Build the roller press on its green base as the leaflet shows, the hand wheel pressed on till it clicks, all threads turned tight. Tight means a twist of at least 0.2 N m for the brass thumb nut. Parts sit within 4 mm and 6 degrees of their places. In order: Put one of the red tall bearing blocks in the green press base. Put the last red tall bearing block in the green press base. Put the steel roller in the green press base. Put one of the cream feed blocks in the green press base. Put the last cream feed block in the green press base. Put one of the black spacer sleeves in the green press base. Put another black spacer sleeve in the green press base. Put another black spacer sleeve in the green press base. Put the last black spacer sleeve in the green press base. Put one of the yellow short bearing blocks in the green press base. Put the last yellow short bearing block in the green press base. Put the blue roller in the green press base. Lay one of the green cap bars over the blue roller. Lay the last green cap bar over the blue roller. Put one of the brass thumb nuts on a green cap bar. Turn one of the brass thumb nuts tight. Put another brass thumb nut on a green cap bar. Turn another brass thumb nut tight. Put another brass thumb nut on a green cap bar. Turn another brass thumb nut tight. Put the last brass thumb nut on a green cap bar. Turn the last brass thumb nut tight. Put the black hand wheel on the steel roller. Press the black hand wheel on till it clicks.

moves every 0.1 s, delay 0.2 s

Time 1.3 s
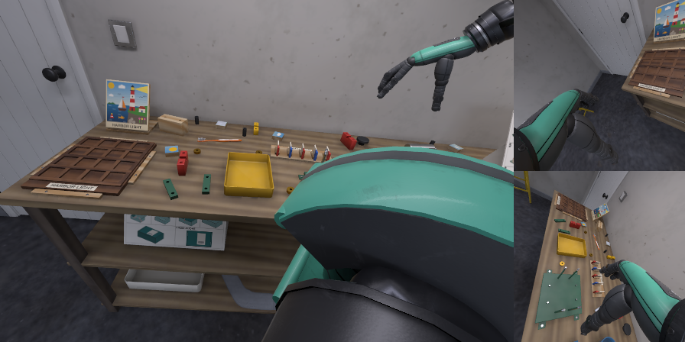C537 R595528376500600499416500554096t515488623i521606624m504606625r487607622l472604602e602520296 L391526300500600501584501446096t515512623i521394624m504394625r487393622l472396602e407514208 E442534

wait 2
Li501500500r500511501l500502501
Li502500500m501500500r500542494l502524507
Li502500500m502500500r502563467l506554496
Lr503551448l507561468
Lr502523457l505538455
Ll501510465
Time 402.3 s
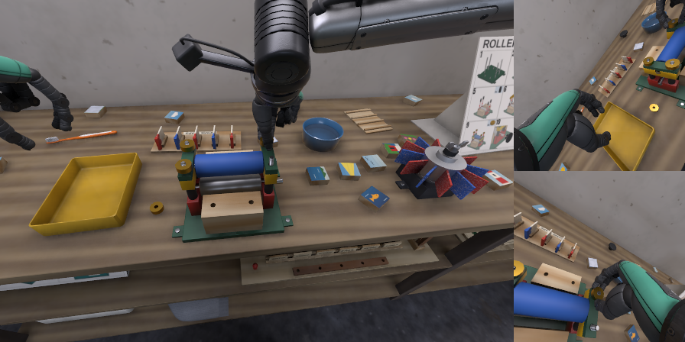C546 R508557333500600500515500599016t506532623i525560625m507565625r490540559l479540554e588496290 L421544320500600500468500405037t515480624i524428625m506427625r490460566l478461560e375519226 E493536

Rt510505499i498495498m500496498r499501499l500501499
R500500499499503499500t508508498i498492498m500494498r499502500
R500500498499512499500t503513496i498490497m500491496
R500500498499522500500t503521493i497487496m500487495e479492505
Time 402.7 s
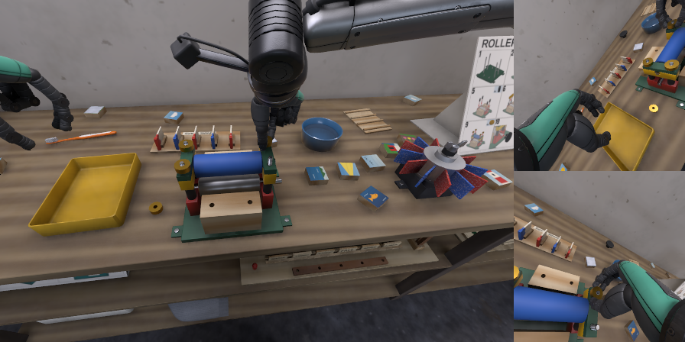C546 R507557333499600501520500598019t516530624i524563626m506565626r490541557l478541551e586495290 L421543320500600500468500405037t515480624i524428625m506427625r490460566l478461560e375519226 E493536

R500500498500528500500t503525491i497485495m499485494
R500499498500528500500r500500499
R501500497500519499500t506523492
Rt509521492i497488495m500486494
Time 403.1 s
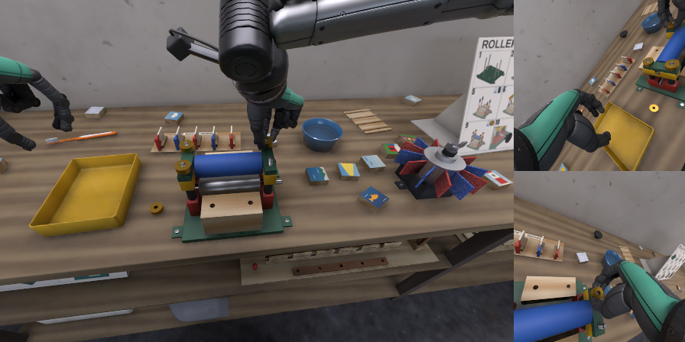C546 R507557333499600501549500587017t513532624i525561626m506565626r490543557l478542552e580493292 L421544320500600500468500405037t515480624i524428625m506427625r490460566l478461560e375519226 E493536

R503500497499502500500t510517494i497489496m500488495l500500499
Rt510515496i497491497m500490496
Rt510513496i496491497
Rt507510498i497493498m500492497 L502500499t500501500i499498500m500498500
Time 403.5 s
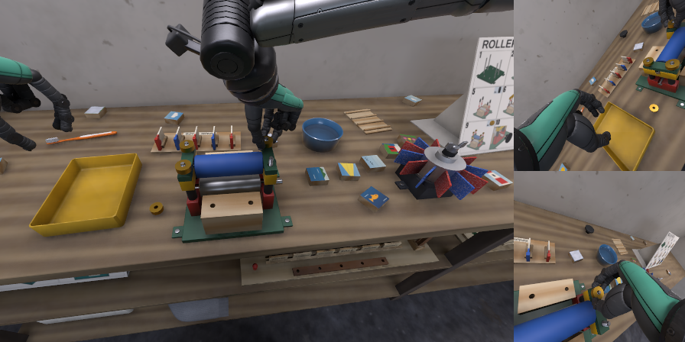C546 R507557333500600501558500582016t512532624i526561625m505565626r490543556l478542551e575493293 L421544320500600500468500405037t515480624i524428625m506427625r490460566l478461560e375519226 E493536

R502500498t502504499i499497499m500497499 L506506498500504500500
Rt499500500i501500500m500501500 L513513498500509500500
Rt500499500i500501500m500501500 L522524497500515500500
R502500498t500498500i500502500m500502500 L529533496500520500500
Rt500498500i499502500m500502500 L534540496500524500500
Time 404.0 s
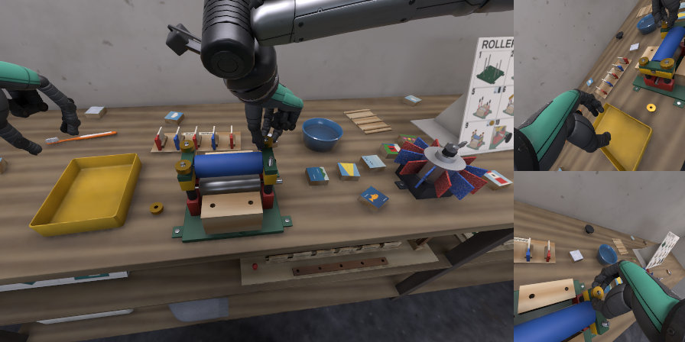C546 R507557333500600500558500581018t512531624i526562626m505566626r490543556l478542551e575493293 L423547319500600500463500407040t515480624i523426625m506425625r490460566l478461560e375520226 E493536

R501498499t501495500i499506499m500505500r500499502l500500501 L536541496500526500500
R501489499t502492500i498510499m500506500r500497503l500499503 L535540496500525500500
R501478499i497510498m501504499r500498506l501498506 L531537496500522499500e503499519
R502465500500499500500t502495500i498504500r500499504l501499504 L523528497500517499500e503497517
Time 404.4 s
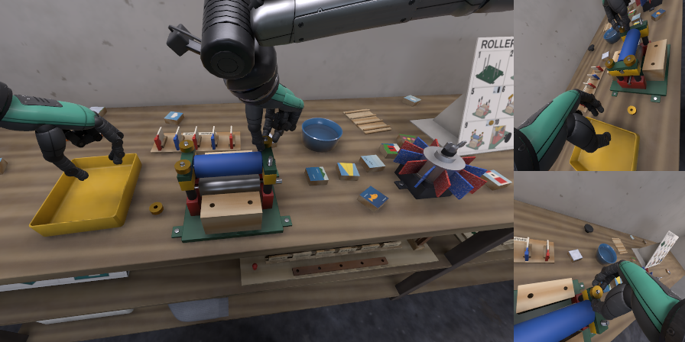C546 R507557333500600500558500581024t512529624i527566626m505569626r490543556l478542551e575493294 L434560318500600500439500420040t515481624i523426625m506425625r490460566l478461560e375521231 E493536

R507458504500497500500r500500503 L515518498500511500500
R526467514500489500500i500498501r500500502l500500502 L508509499500505500500
R545483525500480500500r500500502e552509481
R558496532500475500500r500500502e561519477
